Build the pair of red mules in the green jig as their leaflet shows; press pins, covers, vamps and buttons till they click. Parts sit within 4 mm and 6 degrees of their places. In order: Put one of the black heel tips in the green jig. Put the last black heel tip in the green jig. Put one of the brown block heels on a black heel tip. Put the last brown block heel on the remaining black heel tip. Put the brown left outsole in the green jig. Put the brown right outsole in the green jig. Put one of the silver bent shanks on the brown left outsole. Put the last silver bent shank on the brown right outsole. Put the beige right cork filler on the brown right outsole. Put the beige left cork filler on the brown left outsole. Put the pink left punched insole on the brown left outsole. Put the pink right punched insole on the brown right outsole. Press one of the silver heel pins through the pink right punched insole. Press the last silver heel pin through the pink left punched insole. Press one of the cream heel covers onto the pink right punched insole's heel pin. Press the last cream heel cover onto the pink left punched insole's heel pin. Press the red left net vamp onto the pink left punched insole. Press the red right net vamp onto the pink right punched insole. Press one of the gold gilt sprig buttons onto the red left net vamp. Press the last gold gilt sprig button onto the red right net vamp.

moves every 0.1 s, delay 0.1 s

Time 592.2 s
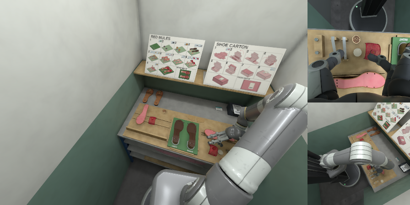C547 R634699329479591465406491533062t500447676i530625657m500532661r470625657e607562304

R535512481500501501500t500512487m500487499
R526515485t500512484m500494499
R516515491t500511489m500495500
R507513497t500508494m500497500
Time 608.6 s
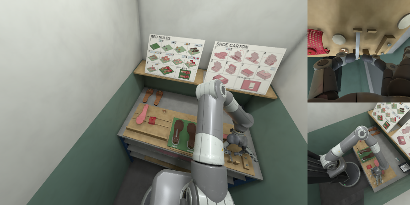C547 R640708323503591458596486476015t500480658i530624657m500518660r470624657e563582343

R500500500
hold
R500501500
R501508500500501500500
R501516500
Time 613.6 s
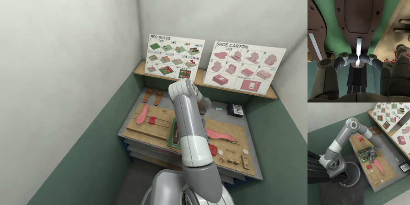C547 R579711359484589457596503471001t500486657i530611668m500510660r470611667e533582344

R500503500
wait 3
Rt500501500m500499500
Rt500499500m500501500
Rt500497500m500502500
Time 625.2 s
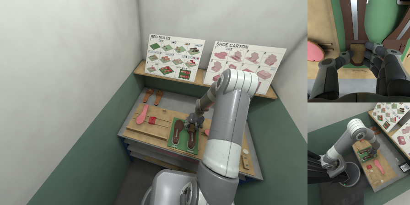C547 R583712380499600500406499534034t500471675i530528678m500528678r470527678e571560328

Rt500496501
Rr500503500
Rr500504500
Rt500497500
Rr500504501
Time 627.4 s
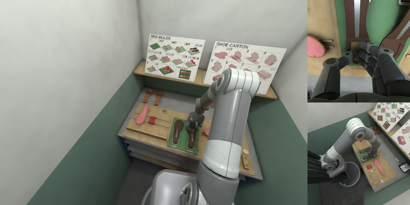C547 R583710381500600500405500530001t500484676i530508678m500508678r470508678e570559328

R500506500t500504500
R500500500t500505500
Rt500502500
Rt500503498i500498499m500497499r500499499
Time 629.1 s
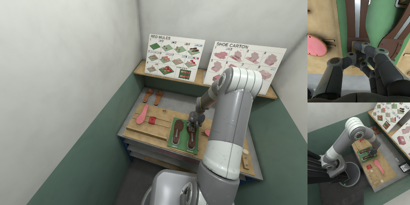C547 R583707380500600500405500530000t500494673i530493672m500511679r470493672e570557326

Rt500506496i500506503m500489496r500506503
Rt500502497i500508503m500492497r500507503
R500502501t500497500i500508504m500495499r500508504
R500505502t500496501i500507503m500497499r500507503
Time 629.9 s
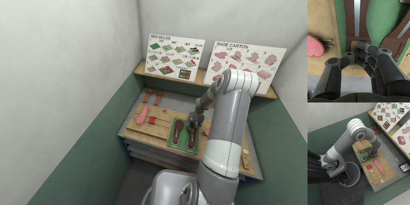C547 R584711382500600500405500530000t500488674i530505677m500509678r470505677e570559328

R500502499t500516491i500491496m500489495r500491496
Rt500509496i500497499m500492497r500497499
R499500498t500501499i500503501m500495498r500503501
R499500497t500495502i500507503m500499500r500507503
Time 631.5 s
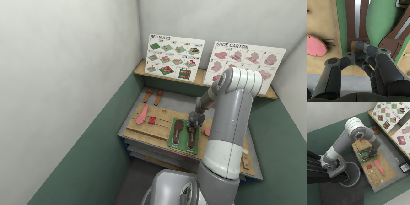C547 R583708380500600500405500530000t500489672i530503677m500510679r470503676e570557326

Rt500502499i500499500m500497499r500499500
Rt500514494i500493497m500491496r500493497
Rt500524488i500488494m500485493r500488494
R500498500t500488503i500515502m500511501r500515502
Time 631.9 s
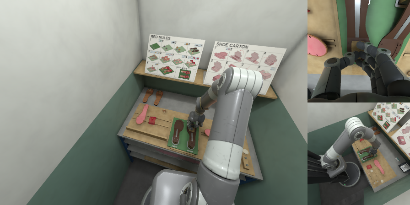C547 R583707380500600500405500530000t500493671i530498674m500510678r470498674e570557326

R500491500t500476504i500522503m500517501r500521503
R501483502500503500500t500474503i500522503m500518500r500522503
R503479508500511500500t500484502i500516501r500516501
R504481514499520500500i500510501m500505500
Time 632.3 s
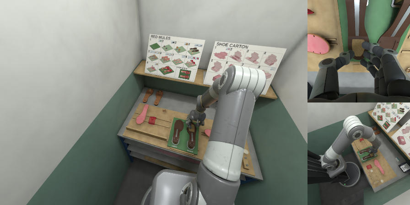C547 R584701382500600501407500537033t500471675i530521677m500527679r470521677e569553324

R505490519499527500500t500498501
R506499521500531500500
R507503522500532500500t500501500m500499499r500501500
R507503522500532500500
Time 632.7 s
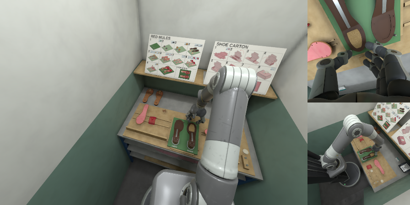C547 R587699391500600500433500574036t500469675i530526678m500529679r470526678e565557328

R507503522500532500500
R507503521500532500500t500501500
R507503521501532500500
R507502521501531499500t500501500m500499500
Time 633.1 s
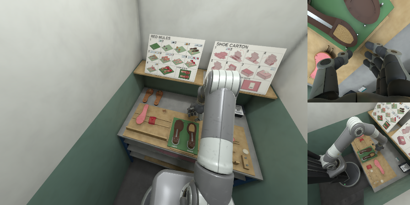C547 R590700400499600500477500597035t500470675i530526678m500528678r470526678e561564334

R507502521500530499500
R506504519500528500500
R505508515501523500500e492517511
R504511512501518500500
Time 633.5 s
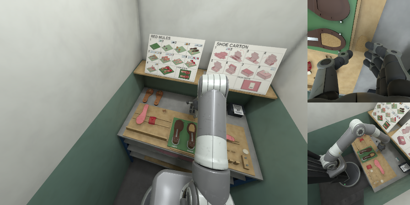C547 R592701408500600499516501599033t500470675i530526678m500527678r470526678e558570338

R502512508501511500500
R501511503500504500500
R501507500500501500500
hold
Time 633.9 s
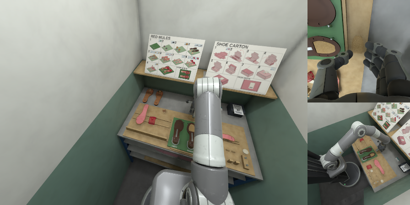C547 R593707411499600500530501595033t500470675i530526678m500527678r470526678e557577342

hold
hold
R500505500
R500512500
R500518499500501500500
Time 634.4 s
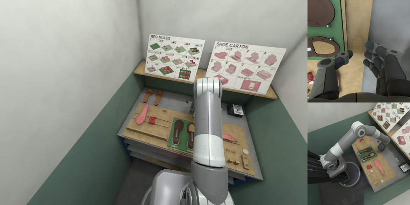C547 R593707411500600500530500595033t500470675i530526678m500527678r470526678e557577342

R500519499
R500515500
R500510500
R500505500
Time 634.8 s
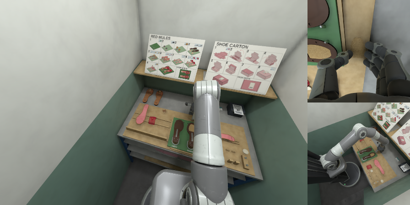C547 R593716411499600500531500595033t500470675i530526678m500527678r470526678e558583344

hold
R500501499t500503500i500496500m500497500r500497500
Rt500504500i500495500m500496500r500496500
Rm500496500r500496500
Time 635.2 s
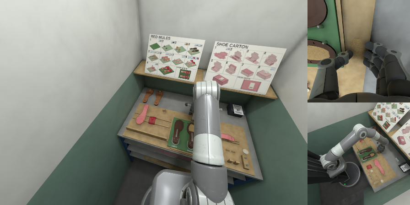C547 R593716411500600500531500595030t500472675i530525678m500525678r470525678e558583344

Rt500504500i500495500m500496500r500496500
Ri500495500m500496500r500496500
Rt500499500i500499500m500501500r500501500
Rt500502499i500500499m500499499r500500499
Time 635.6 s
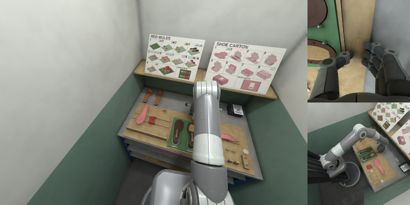C547 R593716411500600500531500595025t500474675i530521678m500523678r470521678e558583344

Rt500505498i500499499m500497499r500499499
hold
Rt500504499r500499500
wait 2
R500492500
R498483499500502500500
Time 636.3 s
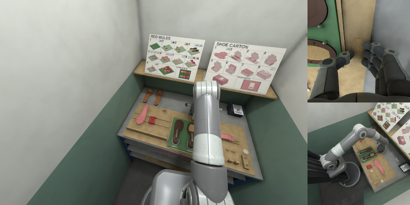C547 R593716410500600500531500595025t500475675i530520677m500524678r470520677e558583344

R492476495500511499500
R484476490500520500500
R478483487500526500500
R476492484500530500500
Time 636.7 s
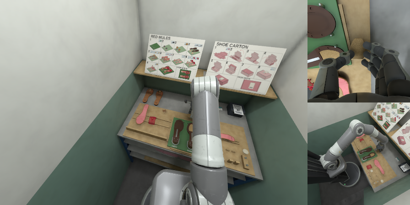C547 R587706407500600501555499583025t500475675i530520677m500524678r470520677e550572340

R475497483499532500500
R475498483499532500500
R475498483500532499500
R475497483500532499500
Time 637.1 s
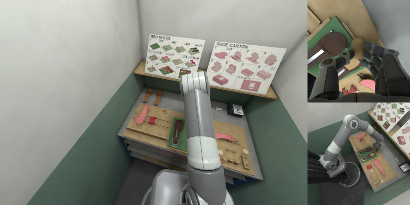C547 R576705399501600501588499547025t500475675i530520677m500524678r470520677e537567337

R474496483500532500500
R475497483500532500500e467496492
R476498484499531500500
R477500486499528500500
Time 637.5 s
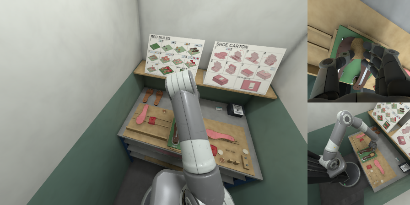C547 R564703391501600500600499499025t500475675i530520677m500524678r470520677e523565333

R482505488500523500500
R487510490500518500500
R492512494499511500500
R496512497499504500500
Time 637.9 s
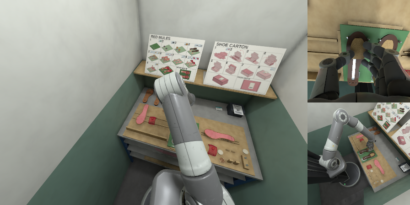C547 R558707387501600500596499471025t500475675i530520677m500524678r470520677e516567332

R499507499500501500500
R500502500
hold
R500500500500500500500
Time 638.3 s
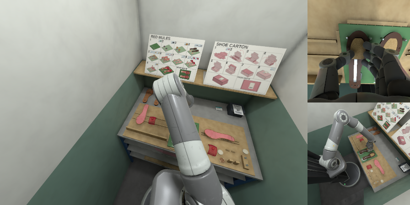C547 R558709387501600500595499470025t500475675i530520677m500524678r470520677e516568333

R500501500
R500504499
R500507498
R500507499
R500506499
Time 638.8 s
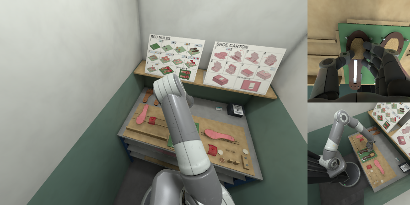C547 R558710386501600500595499470025t500475675i530520677m500524678r470520677e516569333

hold
hold
hold
Rt500503499i500501500m500497499r500501500
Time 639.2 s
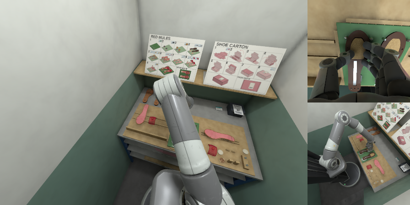C547 R558712386501600500595499470025t500475675i530520677m500524678r470520677e516570334

Rt500500499i500503501m500499500r500503501
Rt500497501i500506501m500502500r500506501
Rt500496501m500503500r500506501
Rt500496501i500504500
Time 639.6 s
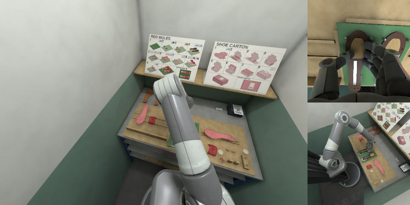C547 R558712386501600500595499470027t500474675i530524678m500525678r470524678e516570334

hold
hold
Rt500498500
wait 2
R499490501t500495500i500505500m500505500r500505500
R495480502501500500500
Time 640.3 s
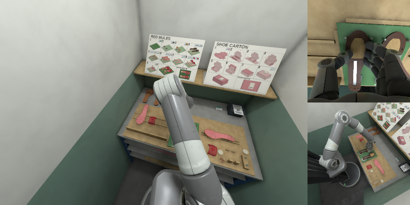C547 R558711386501600500595499470033t500470676i530527678m500527678r470527678e516569333

R481476509502500499500
R467477517503500499500
R453484524504500499500
R447491527505499498500
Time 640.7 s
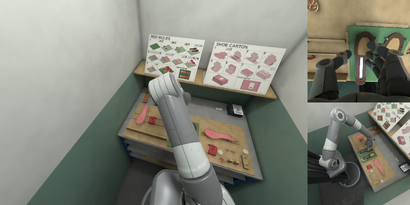C547 R547701392502600504595500470042t500466676i530531678m500532678r470531678e508565327

R445495528506499498500
R445496528506499498500
R445496527506499499500
R445495527506499499500
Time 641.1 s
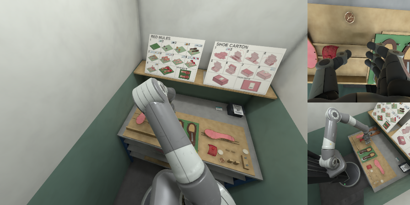C547 R522699404505599512596499471042t500466676i530531678m500532678r470531678e494570322

R446495528506499499500
R446496528506499499500e473523491
R447496527506499499500
R449498525506499499500
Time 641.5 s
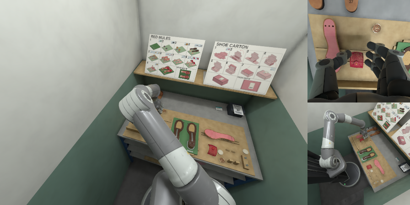C547 R498697417506598520596500472042t500466676i530531678m500532678r470531678e482580318

R457503521505499499500
R468508517504500499500
R481512510503500500500
R492512504
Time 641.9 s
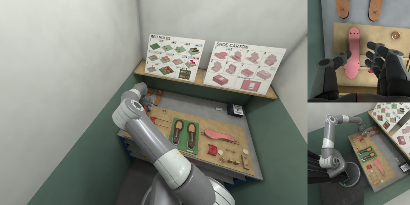C547 R481699425508596526596499473042t500466676i530531678m500532678r470531678e477590318

R498507501
hold
R500500500
hold
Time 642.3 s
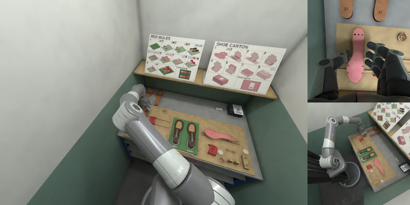C547 R479701426508596527596500473042t500466676i530531678m500532678r470531678e477591319

R501501500
R501506500
R501512500
R501517500501501500500
